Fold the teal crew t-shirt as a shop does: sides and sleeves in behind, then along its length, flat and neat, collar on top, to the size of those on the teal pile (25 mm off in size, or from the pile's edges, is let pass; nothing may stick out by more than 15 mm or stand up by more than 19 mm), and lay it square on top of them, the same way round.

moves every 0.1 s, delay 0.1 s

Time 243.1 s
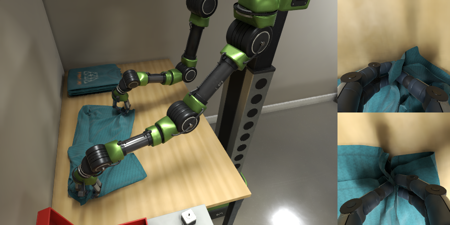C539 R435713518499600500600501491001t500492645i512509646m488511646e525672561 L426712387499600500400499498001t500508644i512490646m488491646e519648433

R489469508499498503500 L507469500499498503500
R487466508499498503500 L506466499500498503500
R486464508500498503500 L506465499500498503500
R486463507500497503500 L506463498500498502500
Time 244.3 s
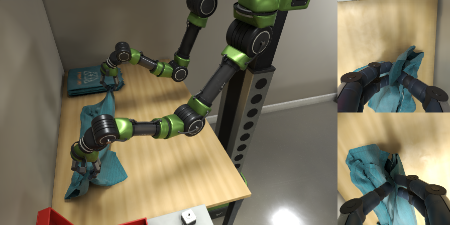C539 R421677523489599497599511499001t500492645i512509645m488511646e512668557 L430677386488599496401488490000t500508645i512490646m488491646e524652434

R486461502498498507500 L504460499498498506500
R485460501498498507500 L503460499498499507500
R485459501498498507500 L503459499498498507500
R485459501499498507500 L503459498499498507500
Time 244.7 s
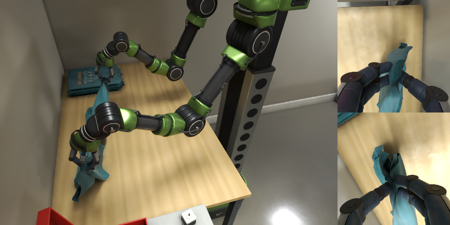C539 R415663524481598494598520501001t500492645i512508645m488511646e506665555 L431663385481598494403480489000t500508645i512490646m488491646e524652433

R485459501498498507500 L503459499499498506500
R485459501498498507500 L504459499499498506500
R486459500498499507500 L503459499498499507500
R487459500498499507500 L503458499498499507500
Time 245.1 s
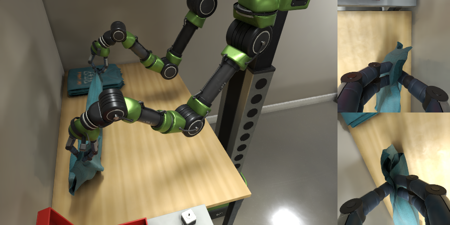C539 R408647524472596491596529504001t500492645i512508645m488511646e496660552 L431647384472596492405471486000t500508645i512490646m488491646e522649430

R487459500499498507500 L503459500498498507500
R488459500499498507500 L503459500499498507500
R489460499498498507500i500477488 L502459500499498507500
R490460499498498507500 L502459500498498507500
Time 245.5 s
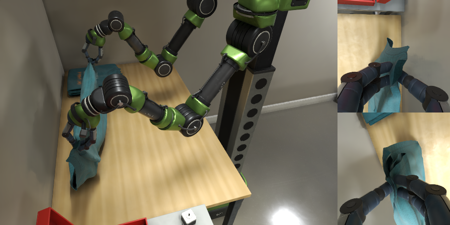C539 R403633523464593489593536505001t500492645i512508645m488511646e489654550 L432633384464593489408463485000t500508645i512490646m488492646e520646428

R491460499498499508500 L502460499498499507500
R492460500498499508500 L502460500498499507500
R493460500498500508500 L502460500498500507500
R493460499498500507500 L502459500498500507500
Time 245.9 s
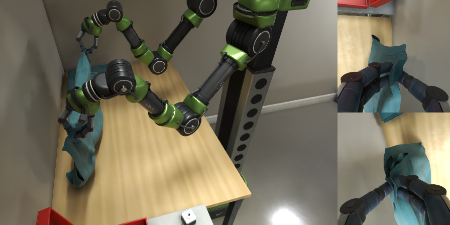C539 R400620522457589487590544505001t500492645i512508645m488511646e484650548 L432621383457590487412456485000t500508645i512491646m488492645e518644426

R493460499498500507500 L502460500498500507500
R493460499498500508500 L502460501498499508500
R494460500498500508500 L502461501498499508500
R494461500498499508500 L502460501498499508500
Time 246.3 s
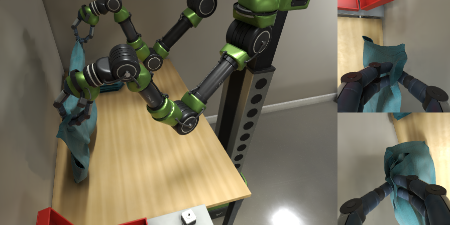C539 R397606521450585485586551504001t500492645i512508645m488511646e478644546 L432607383450585485416448486000t500509645i512491646m488492645e515639423

R495461500498499507500 L502460500498500507500
R495461500497500507500 L502460500498500507500
R495461499497500508500 L502461500498500507500
R496461499498500508500 L502461501498500508500
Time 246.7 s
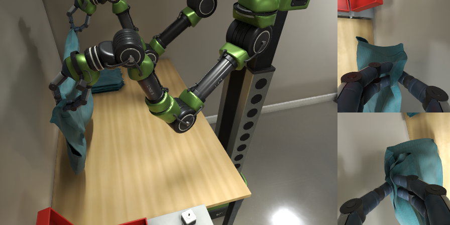C539 R394591521442579482580560503001t500492645i512508645m488511646e471636543 L432591383442579482421440487000t500509645i512491646m488492645e512632419

R497463500498500507500 L502462501498499507500
R498465500498500507500 L502466501498499507500
R498471500498500506500 L502471501498500506500
R498477501499499505500 L502477501498500505500i500525487
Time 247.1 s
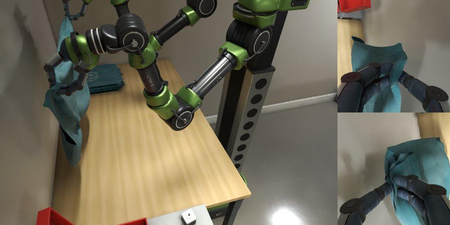C539 R392579520436574480576565502001t500492645i512508645m488511646e468631542 L432580383436575480426434488000t500509645i512491646m488492645e510628417

R499483501 L501482501
R500489501499500502500 L501488501499500502500
R501494501
L501497502500500501500
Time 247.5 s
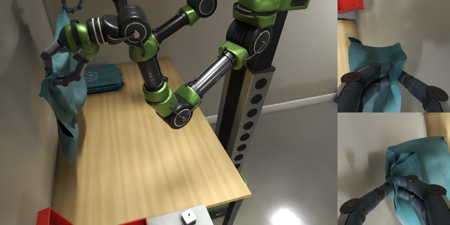C539 R391573520433571479573569502001t500492645i512508645m488511646e465627541 L432573382433571479429430489000t500509645i512491646m488492645e508625416

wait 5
R502499502 L502499501
hold
hold
L502498502
hold
hold
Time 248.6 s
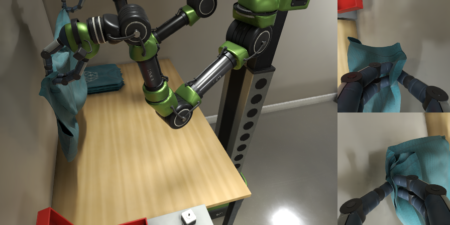C539 R392572520433571479572569501001t500492645i512508645m488511646e465627541 L432573383433571479430430489000t500509645i512491646m488492645e508625416

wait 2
L501499501
R500499501 L500499500 B499500500
R499499501 L499499500 B498500500
R498499500 L498498500 B496500500
R497499500 L497498499 B495499500
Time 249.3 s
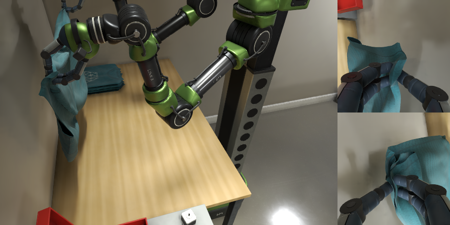C539 R391572520433571479572569501001t500492645i512508645m488511646e466627541 L432573383433571479429430489000t500509645i512491646m488492645e509625416

R495499499 L495498499 B494499500
R493499499 L494499498 B493499500
R491499498 L492499498 B491499500
R491499497 L491499497 B490499500
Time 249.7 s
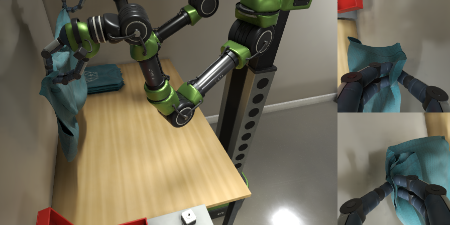C539 R392572520433571479572569501001t500492645i512508645m488511646e469626543 L432573383433571479429430489000t500509645i512491646m488492645e511624417

R491499497 L490498497 B490499500
R490498496500500501500 L489498496 B489499500
R487499496 L487499495 B488499500
R486499496 L487499495 B487499500
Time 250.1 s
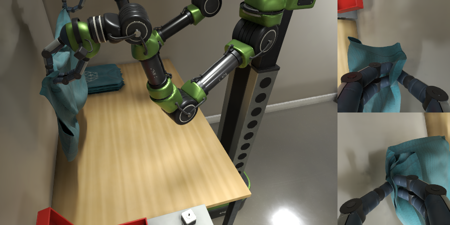C539 R392572520433571479572569501001t500492645i512508645m488511646e472625544 L432573383433571479429430489000t500509645i512491646m488492645e514622419

R486499495 L486498495 B486499500
R485499495 L485499495 B485499500
R485499494 L485498495 B485499500
R484499494 L484499494 B485498500
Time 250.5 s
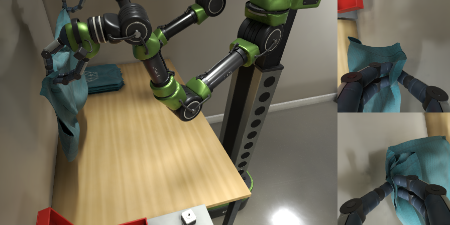C539 R392573520433571479572569501001t500492645i512508645m488511646e476623546 L432573383433571479429430489000t500509645i512491646m488492645e518620421

R483499494 L483499493 B484498500
R482499494 L482499494 B483498500
R483499495 L483498494 B483499500
R483498494 L483498493 B483499500
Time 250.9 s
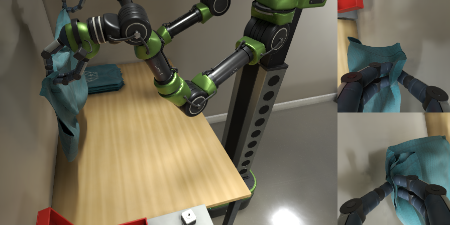C539 R392573520433571479573569501001t500492645i512508645m488511646e482620548 L432573383433571479429430489000t500509645i512491646m488492645e523616425

R483498493 L483499492 B483499500
R482499493 L482499493 B483498501
R482499494 L482498494 B483498501
R482499494 L482498494 B483498500
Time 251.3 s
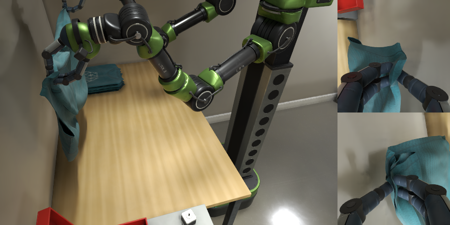C539 R392572520433571479572569502001t500492645i512508645m488511646e488616550 L433573382433571479429430489000t500509645i512491646m488492645e529612427

R483499495 L483498494 B484499499
R483499494 L483498494 B484499500
R483499494 L483499494 B485498500
R484499494 L484499494 B485498500
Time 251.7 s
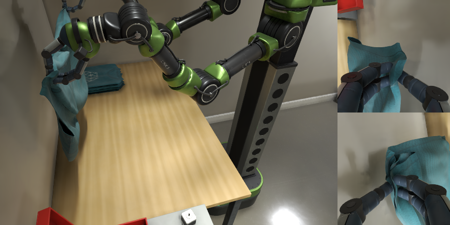C539 R392572520433571479572569501001t500492645i512508645m488511646e493612553 L433573383433571479429430489000t500509645i512491646m488492645e533607430

R485499495 L485499495 B485499500
R486499495 L486498495 B486499500
R488499495 L488498495 B487499500
R487498496 L488498495 B488499500
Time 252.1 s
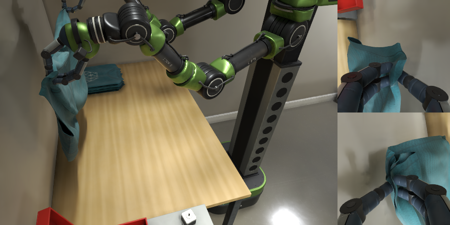C539 R392573520433571479572569501001t500492645i512508645m488511646e496609554 L432573383433571479429430489000t500509645i512491646m488492645e536604431

R488499496 L488499496 B489499500
R489499497 L489499496 B490499500
R490499497 L490499497 B491499500
R492499498 L492498498 B492499500
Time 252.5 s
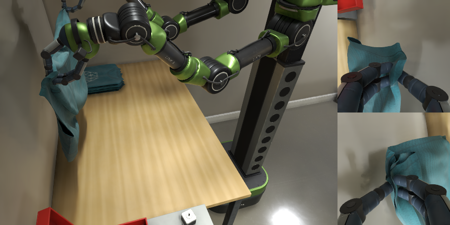C539 R392573520433571479572569501001t500492645i512508645m488511646e500605555 L432573383433571479429430489000t500509645i512491646m488492645e540599433

R494499498 L494499498 B493499500
R495499499 L495498499 B494500500
R496498499 L496499499 B495500500
R497499499 L497499499 B496500500
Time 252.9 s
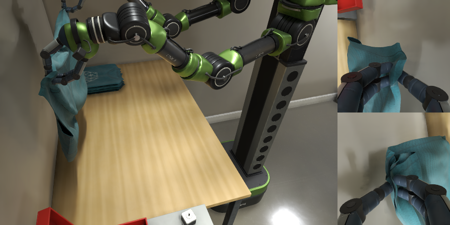C539 R391572520433571479572569501001t500492645i512508645m488511646e502602556 L432573383433571479429430489000t500509645i512491646m488492645e542595435

hold
R500499501
hold
hold
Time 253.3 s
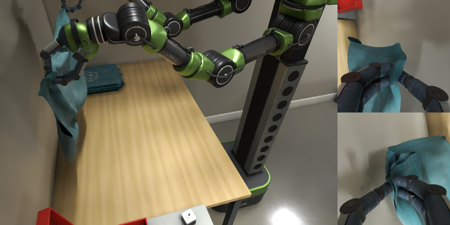C539 R391572520433571479572569501001t500492645i512508645m488511646e503602556 L432573382433571479430430489000t500509645i512491646m488492645e542594435

hold
hold
hold
hold
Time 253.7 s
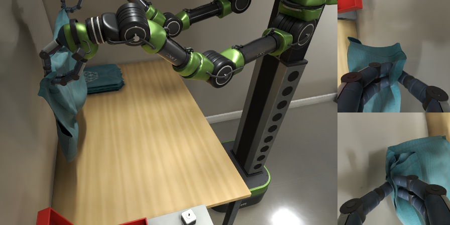C539 R391572520433571479572569501001t500492645i512508645m488511646e503602556 L432573382433571479430430489000t500509645i512491646m488492645e542594435

hold
hold
hold
hold
hold
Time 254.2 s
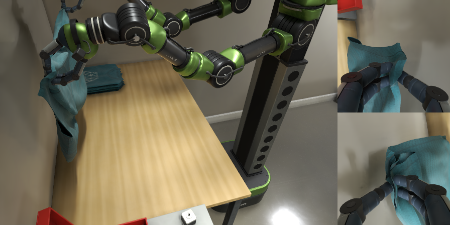C539 R391572520433571479572569501001t500492645i512508645m488511646e503602556 L432573382433571479430430489000t500509645i512491646m488492645e542594435

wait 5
R500501501 L500501501
R498504501 L499504501
R494509500 L496509500
R491514499 L494514500
R488520498 L492520499
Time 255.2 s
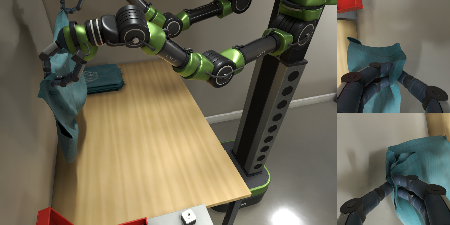C539 R390575519433571479572569501001t500492645i512508645m488511646e503602556 L430575382433571479429430489000t500509645i512491646m488492645e542595435

R487524498 L492525499
R489528499 L494528499
R492529500 L496531500
R496530501 L499530501
